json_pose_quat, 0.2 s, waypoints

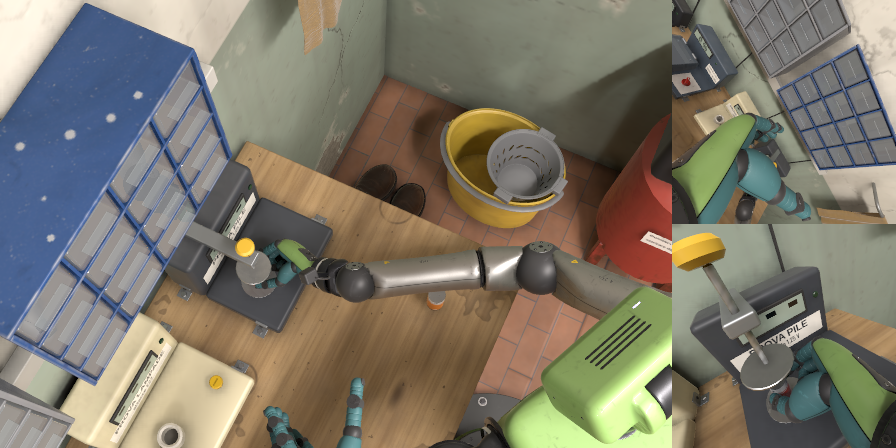R 559 354 925, 9 81 -58, 99 -11 1, 11, tips 16 28 124, 16 64 125, 6 45 62, -10 43 56, -22 42 51. L 203 356 1453, 97 -21 -10, -16 -90 40, 96, tips 15 12 123, 21 -106 124, 4 -106 125, -13 -107 122, -28 -104 102. Camera 45 361 2440, 34 -12 -93, -41 -91 -4
{"right": {"position": [0.559, 0.354, 0.925], "rotation": [0.303, -0.660, -0.596, -0.344], "gripper": 0.011, "thumb": [0.016, 0.028, 0.124], "index": [0.016, 0.064, 0.125], "middle": [0.006, 0.045, 0.062], "ring": [-0.010, 0.043, 0.056], "little": [-0.022, 0.042, 0.051]}, "left": {"position": [0.203, 0.356, 1.453], "rotation": [0.207, 0.739, 0.072, 0.637], "gripper": 0.096, "thumb": [0.015, 0.012, 0.123], "index": [0.021, -0.106, 0.124], "middle": [0.004, -0.106, 0.125], "ring": [-0.013, -0.107, 0.122], "little": [-0.028, -0.104, 0.102]}}

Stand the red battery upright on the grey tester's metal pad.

{"right": {"position": [0.559, 0.353, 0.922], "rotation": [0.302, -0.661, -0.595, -0.342], "gripper": 0.000, "thumb": [0.016, 0.031, 0.123], "index": [0.016, 0.061, 0.124]}}
